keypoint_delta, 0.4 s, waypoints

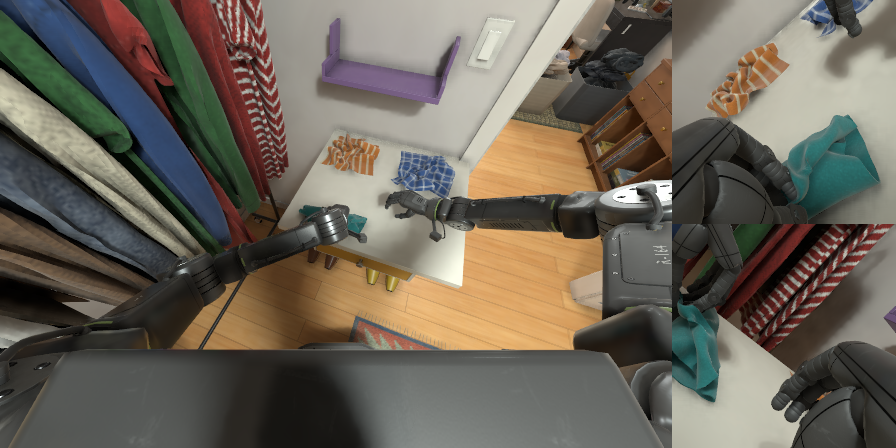R 192 577 420, -38 88 28, -71 -47 52, 30, tips 13 18 105, 18 61 105, 3 61 105, -10 61 102, -23 63 92. L 29 592 372, 2 100 9, -19 9 -98, 3, tips 13 -33 104, 17 -49 105, 3 -48 105, -11 -43 102, -23 -45 92. Base. Head 0 57. Camera 1456, 1 84 54, 100 -2 0

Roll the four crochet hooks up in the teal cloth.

R500500500503502498497498503t500499500i500501500m500501501r500500500l500500500 L528500504496500489496502489t500500500i500501500m500501500r500500500l500500500
